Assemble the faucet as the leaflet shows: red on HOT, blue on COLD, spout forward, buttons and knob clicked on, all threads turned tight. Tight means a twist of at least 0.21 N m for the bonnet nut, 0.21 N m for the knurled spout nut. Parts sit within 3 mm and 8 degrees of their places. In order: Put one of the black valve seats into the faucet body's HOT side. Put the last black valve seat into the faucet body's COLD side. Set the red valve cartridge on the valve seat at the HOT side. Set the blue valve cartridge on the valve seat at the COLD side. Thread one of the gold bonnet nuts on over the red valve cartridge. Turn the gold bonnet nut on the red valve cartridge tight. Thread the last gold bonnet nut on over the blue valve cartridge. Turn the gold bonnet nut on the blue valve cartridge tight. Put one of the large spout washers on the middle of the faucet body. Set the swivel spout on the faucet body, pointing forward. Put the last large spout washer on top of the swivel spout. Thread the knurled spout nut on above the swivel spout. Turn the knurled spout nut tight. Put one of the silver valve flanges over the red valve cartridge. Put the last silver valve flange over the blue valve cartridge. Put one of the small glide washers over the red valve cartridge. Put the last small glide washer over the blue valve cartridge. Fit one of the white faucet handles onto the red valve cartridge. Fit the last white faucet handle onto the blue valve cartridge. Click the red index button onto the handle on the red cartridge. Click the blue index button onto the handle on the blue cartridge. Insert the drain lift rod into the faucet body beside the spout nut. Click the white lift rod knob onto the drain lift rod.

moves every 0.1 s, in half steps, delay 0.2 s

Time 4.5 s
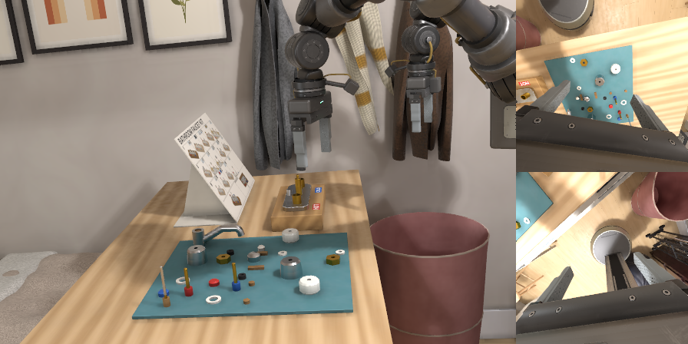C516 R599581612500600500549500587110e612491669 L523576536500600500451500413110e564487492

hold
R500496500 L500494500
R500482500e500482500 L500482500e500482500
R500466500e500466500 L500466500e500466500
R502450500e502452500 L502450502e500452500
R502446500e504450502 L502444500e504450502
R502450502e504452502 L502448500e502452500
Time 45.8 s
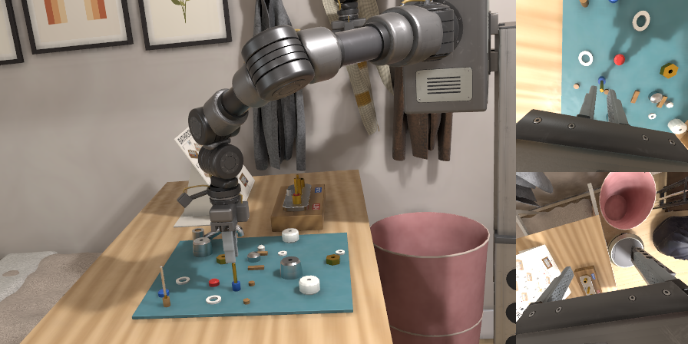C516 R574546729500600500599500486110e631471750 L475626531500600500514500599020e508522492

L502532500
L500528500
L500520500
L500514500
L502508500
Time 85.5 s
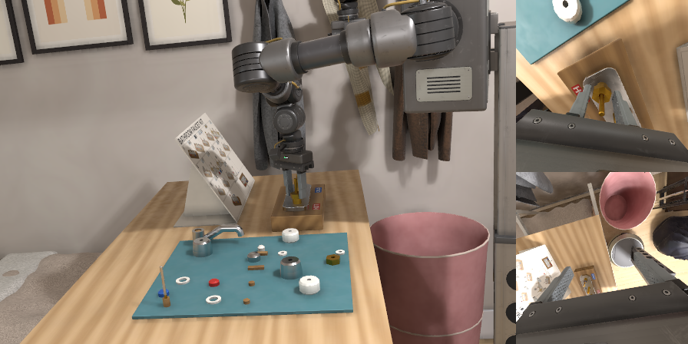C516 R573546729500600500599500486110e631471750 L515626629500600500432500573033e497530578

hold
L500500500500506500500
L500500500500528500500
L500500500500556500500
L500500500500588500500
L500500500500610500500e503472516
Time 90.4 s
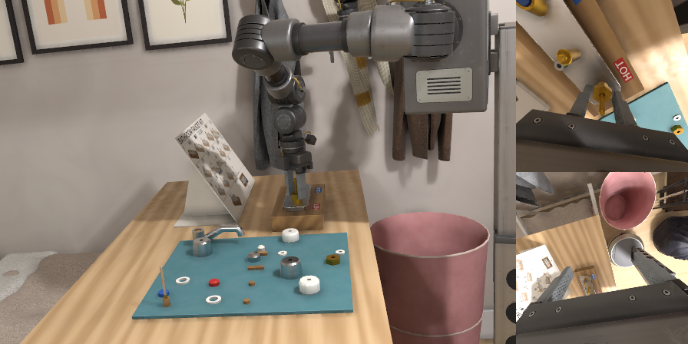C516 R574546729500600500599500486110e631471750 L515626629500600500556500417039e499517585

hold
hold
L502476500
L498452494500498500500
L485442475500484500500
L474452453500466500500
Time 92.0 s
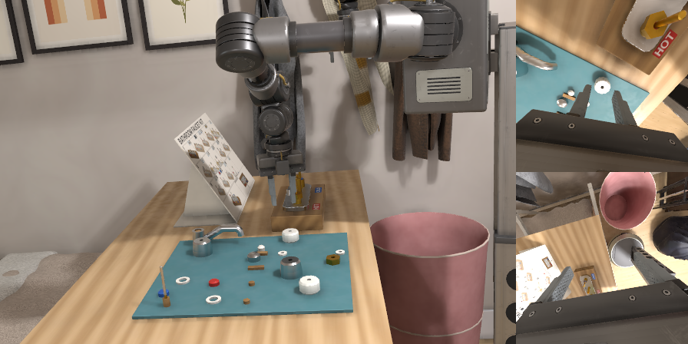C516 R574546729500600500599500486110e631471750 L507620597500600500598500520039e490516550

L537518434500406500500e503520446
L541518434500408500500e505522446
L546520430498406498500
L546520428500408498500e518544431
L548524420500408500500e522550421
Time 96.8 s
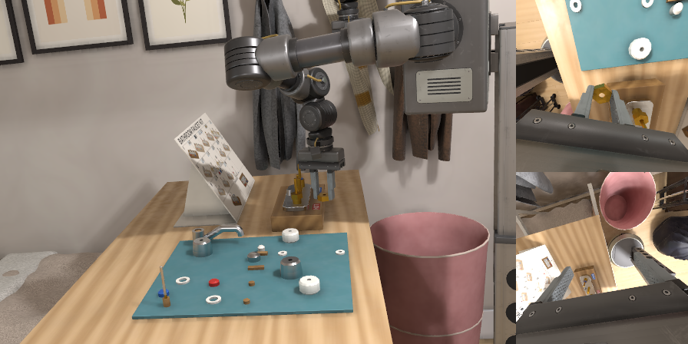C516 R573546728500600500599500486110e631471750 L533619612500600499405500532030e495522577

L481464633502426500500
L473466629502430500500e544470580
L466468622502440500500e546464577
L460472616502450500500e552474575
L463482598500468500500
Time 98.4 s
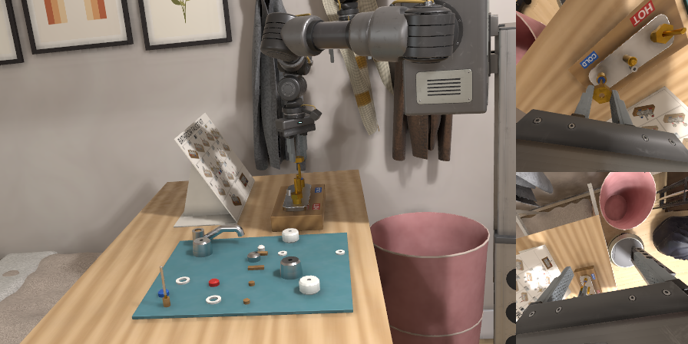C516 R574546729500600500599500486110e631472749 L521610667500600500414500449030e515516611

L500502500
L500506500
L500510500
L500512498
L500512498
L500512498
L500512500
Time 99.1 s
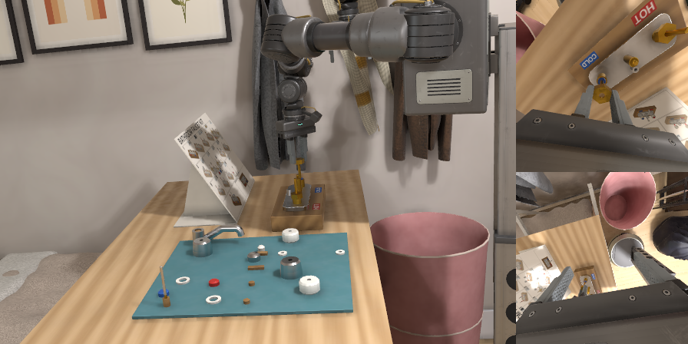C516 R574546729500600500599500486110e631472749 L521612667500600500414500449030e515518611

L500512500
L500512500
L500512498
L500512498
L500512500
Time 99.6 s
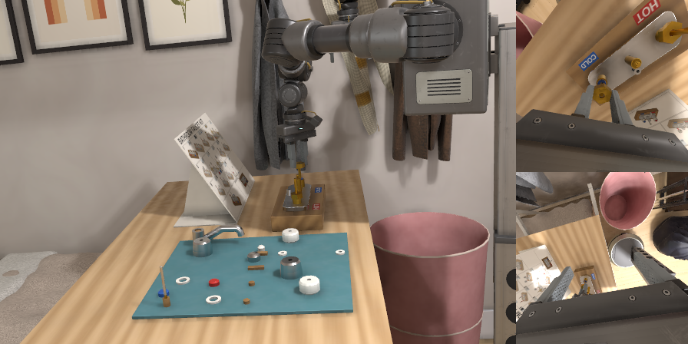C516 R574546729500600500599500486110e631472749 L521615667500600500414500449030e516520611

L500512500
L500512500
L500512500
L500512500
L502512500
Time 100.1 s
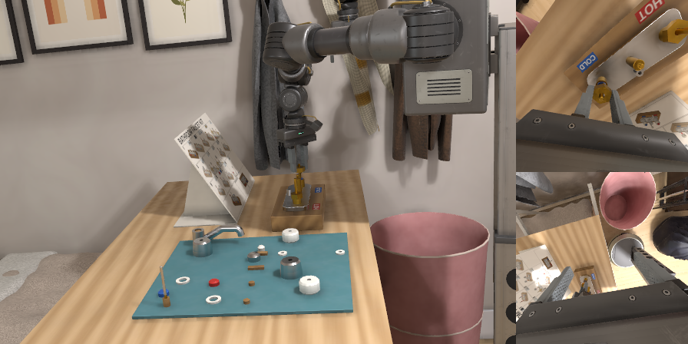C516 R574546729500600500599500486110e631472749 L521618667500600500414500449030e516522612

L500510500
L500510498
L500512498
L500512498
L500512500
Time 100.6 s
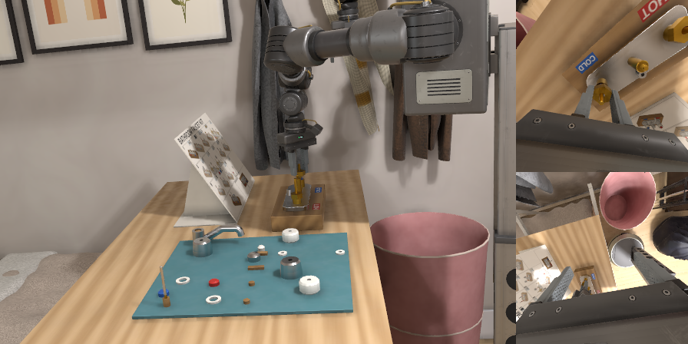C516 R574546729500600500599500486110e631472749 L521621667500600500414500449030e516525612

L500512500
L500512500
L500512500
L500508500
hold
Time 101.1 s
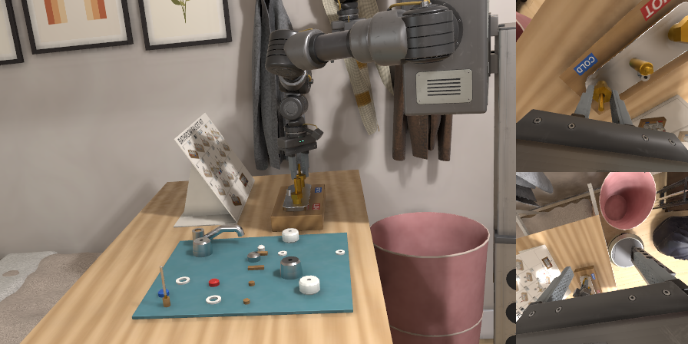C516 R574546729500600500599500486110e631472749 L521624667500600500414500449030e517527612

hold
L500504498500524500500
L500504498500552500500e505480510
L500504498500584500500e504486506
L500504500500606500500e504494506
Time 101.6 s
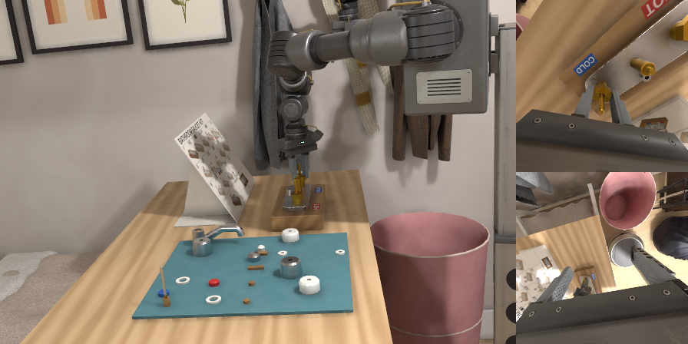C516 R574546729500600500599500486110e631472749 L521625667500600500411500454030e517527613

L500504500500616500500e500504502
L500504500500618500500e502500504
L500504500500618500500e500506500
L500504500500618500500e500506500
L500504500500618500500e500506500
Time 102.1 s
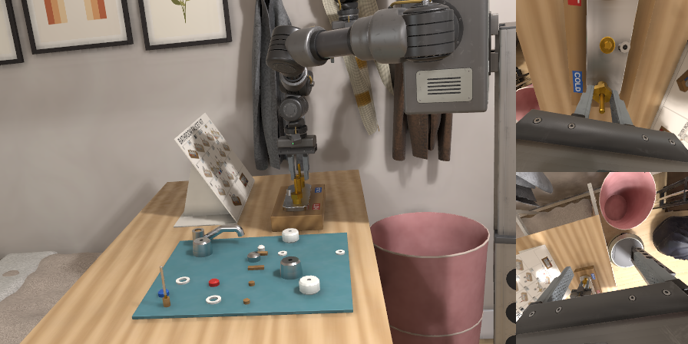C516 R574546728500600500599500486110e631471750 L521625667500600500411500546030e518525613

L500504500500620500500e502500500
L500504500500620500500e502502502
L500504500500618500500e502502502
L500504500500620500500e502502500
L500504500500620500500e502502500
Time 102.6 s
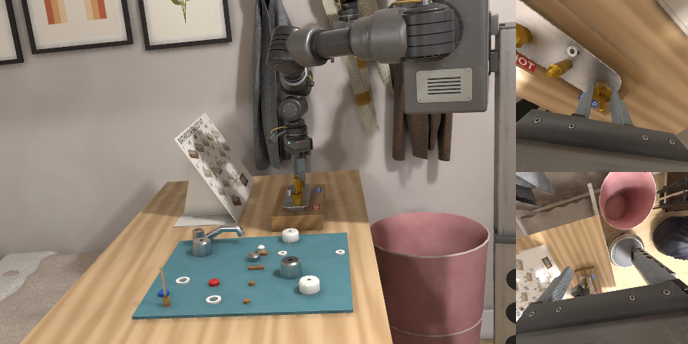C516 R574546729500600500599500486110e631471750 L521625667500600500483500599030e518525614

L500504500500620500500e502502502
L500504500500618500500e500506498
L500504500500618500500e500508498
L500504498500618500500e498508496
L500504498500620500500
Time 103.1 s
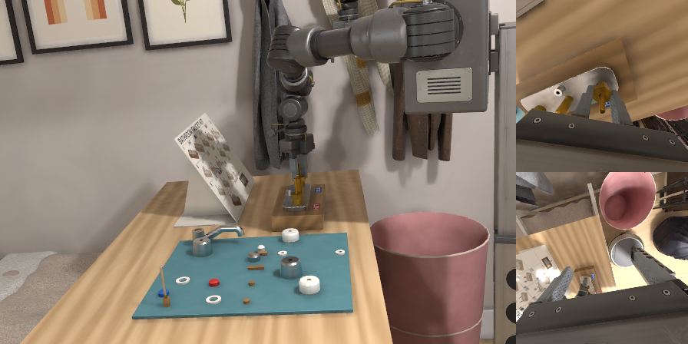C516 R574546729500600500599500486110e631471750 L521625667500600500575500566030e518525614

L500504498500618500500e500500502
L500504498500620500500e500502498
L500504498500618500500e498508498
L500504498500620500500e500502500
L500504498500618500500e500500500
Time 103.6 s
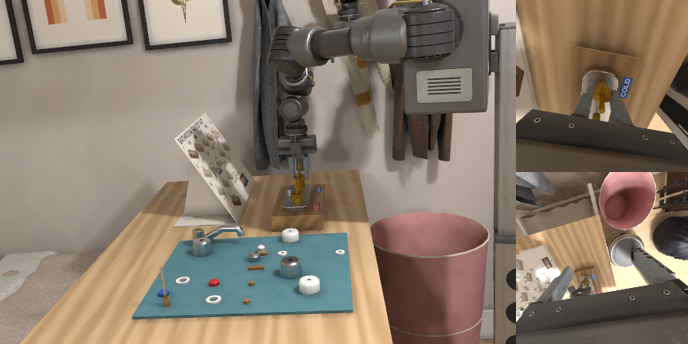C516 R574546729500600500599500486110e631471750 L521625667500600500596500471030e518525614

L500504498500620500500e500498500
L500504498500614500500
L500504498500596500500
L500504498500572500500
L500504498500540500500e500498504
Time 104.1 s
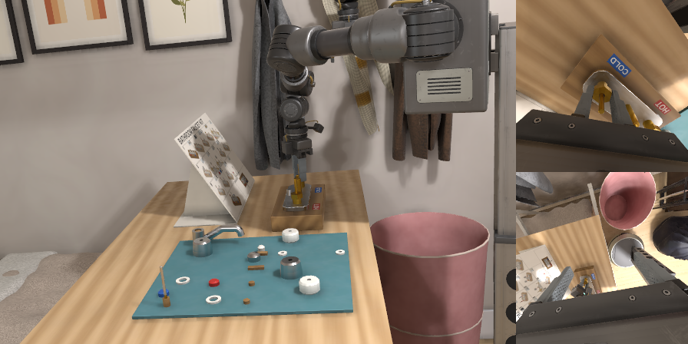C516 R574546729500600500599500486110e631471750 L521625667500600500517500402030e519523615

L500504498500516500500
hold
hold
hold
L500500500
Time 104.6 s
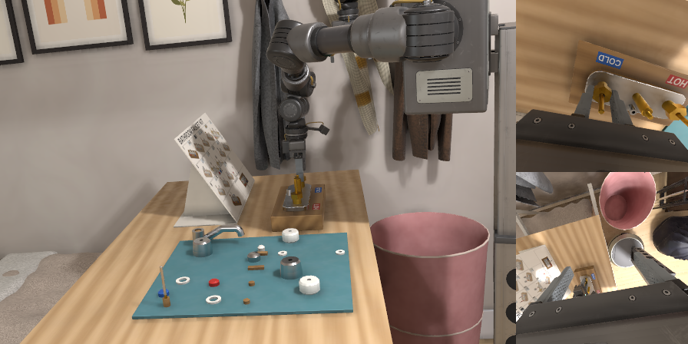C516 R574546729500600500599500486110e631471750 L521625667500600500492500400030e519522615

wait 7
L500500500500500500510
hold
hold
hold
L500500498500494500500
L500502498500470500500
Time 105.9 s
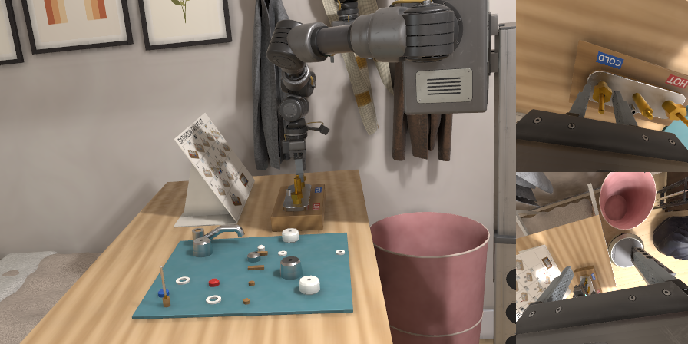C516 R574546729500600500599500486110e631471750 L521625667500600500492500400040e519522615

L500502498500442500500
L500502500500410500500
L500502500500388500500
L500500500500376500500
L500500498500376500500
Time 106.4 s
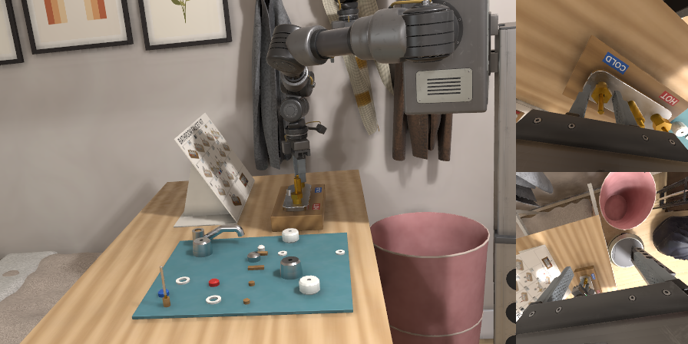C516 R574546729500600500599500486110e631471750 L521625667500600500528500404040e518525614

L500500498500374500500
L500500498500374500500
L500500500500374500500
L500500500500376500500e500516496
L500500500500374500500e500504500
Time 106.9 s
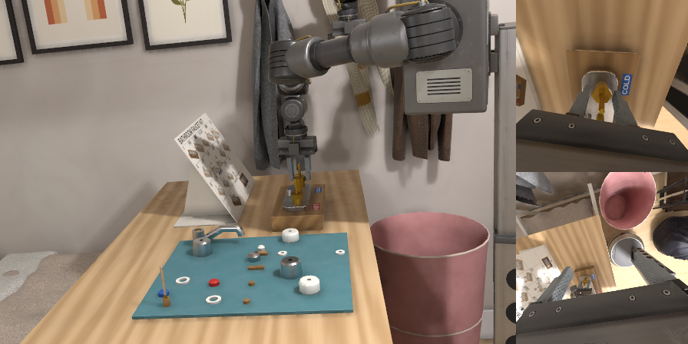C516 R574546729500600500599500486110e631471750 L521625667500600500600500490040e517535611

L500500500500374500500e500500502
L500500500500374500500e500502500
L500498498500374500500e498500500
L500498498500376500500e498500500
L500500500500374500500e500500500
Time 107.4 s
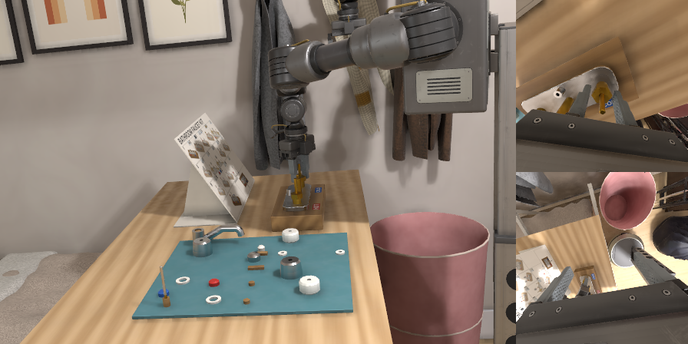C516 R574546729500600500599500486110e631471750 L521625667500600500555500583040e517536611

L502500500500376500500e500498500
L502500500498374500500e504498504
L500498500498376500500e504500504
L500498500500376500500e500500500
L500500498500376500500e498498498
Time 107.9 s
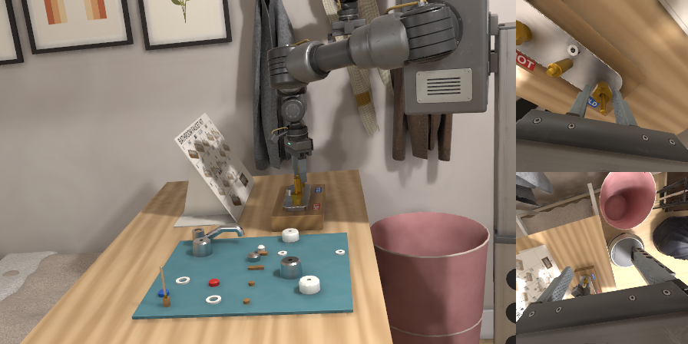C516 R574546729500600500599500486110e631471750 L521625667500600500461500592040e517535611

L500500498500374500500e498500496
L500500500500374500500e500502498
L500500500500378500500e500498500
L500500500500400500500
L500498500500428500482e500498500
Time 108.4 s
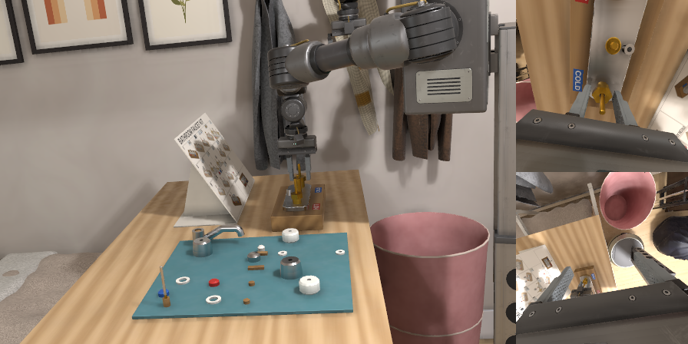C516 R574546729500600500599500486110e631471750 L521625667500600500400500509040e517536611

L500500498500462500500
L500500498500486500500
hold
L502500498500506500500
L502500498500528500500
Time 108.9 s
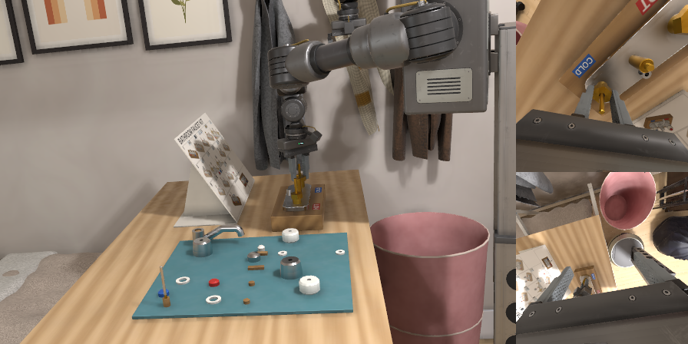C516 R574546729500600500599500486110e631471750 L521625667500600500410500456030e517535611

L502500498500556500500
L502500498500586500500
L502500498500606500500e501470510
L502500498500618500500
L502500498500620500500
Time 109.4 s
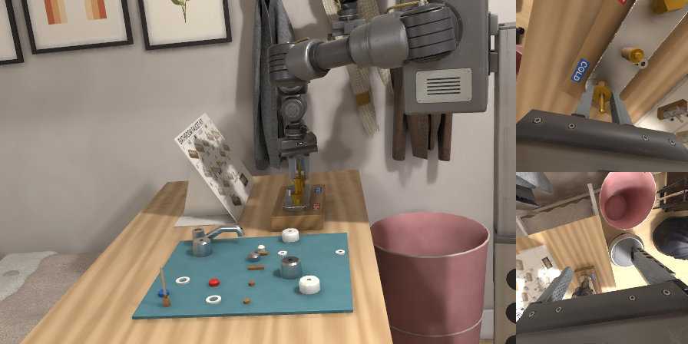C516 R573546729500600500599500486110e631471750 L521625667500600500401500488030e517533611

L502500498500620500500
L502500498500618500500
L502500498500618500500e504486506
L502500498500618500500e502494504
L502500498500620500500e500502502
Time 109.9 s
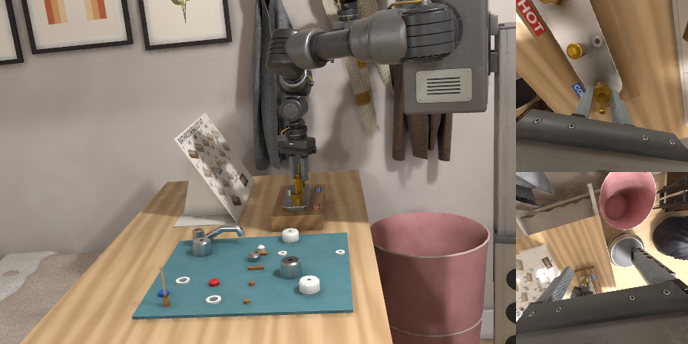C516 R573546729500600500599500486110e631471750 L521625667500600500438500578030e518526613

L502500498500620500500e500504502
L502500498500618500500e500504502
L502500498500618500500e500502498
L502500498500618500500e500502502
L502500498500618500500e500502500
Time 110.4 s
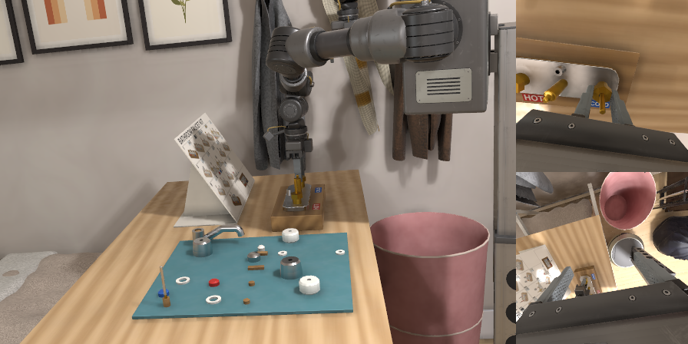C516 R573546729500600500599500486110e631471750 L521625667500600500535500594030e518525613

L502500498500620500500e500502500
L502500498500618500500e502496504
L502500498500618500500e502496502
L502500498500620500500e500502500
L502500498500620500500e500502500
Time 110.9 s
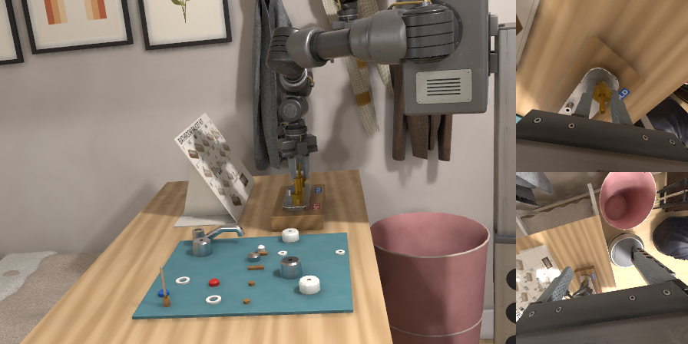C516 R573546729500600500599500486110e631472749 L521625667500600500598500520030e518525614

L502500498500620500500e500502496
L500500498500618500500e500502500
L500500498500610500500e500500500
L500500498500586500500
L500500498500558500500
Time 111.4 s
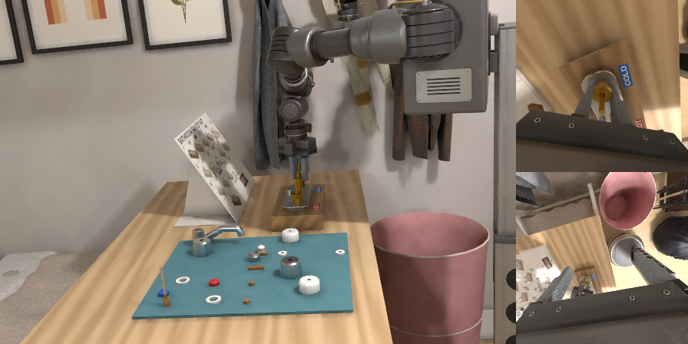C516 R573546729500600500599500486110e631471750 L521625667500600500567500426030e518525614

L500500498500542500500
L500500498500538500500
L500500498500538500500
L500500498500540500500
L500500498500548500500
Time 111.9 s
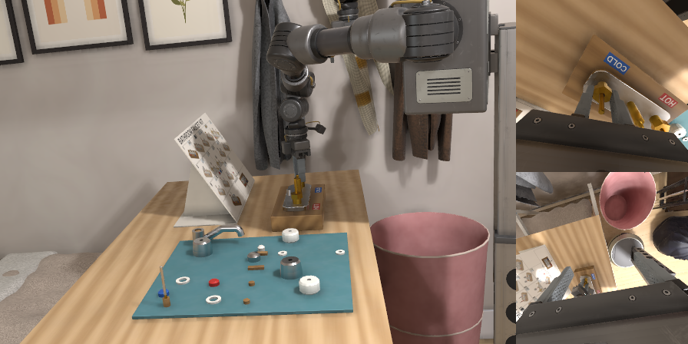C516 R574546729500600500599500486110e631471750 L521625667500600500519500402030e519523615

L500500498500550500500
L500500498500532500500
hold
L500500498500502500500
hold
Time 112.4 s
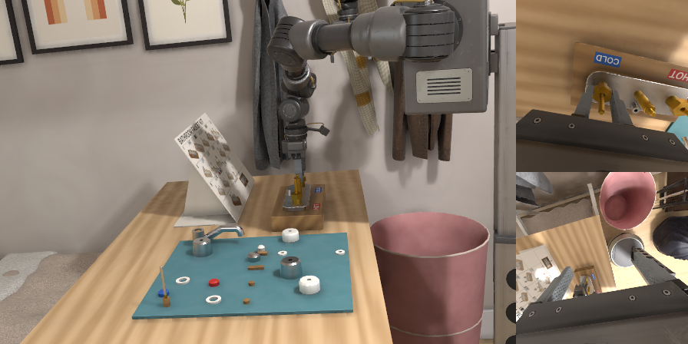C516 R574546729500600500599500486110e631471750 L521625667500600500483500402030e520520616

L500500498500500500510
hold
hold
hold
L500500500
